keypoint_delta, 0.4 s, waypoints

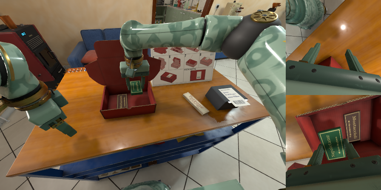R -33 307 343, 0 100 1, -99 0 -15, 53. L -246 290 142, 1 100 0, -75 1 66, 70. Base. Head -9 47. Camera 421, 0 73 68, 100 0 0

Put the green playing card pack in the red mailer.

R500536497495499500506499502 B500500500
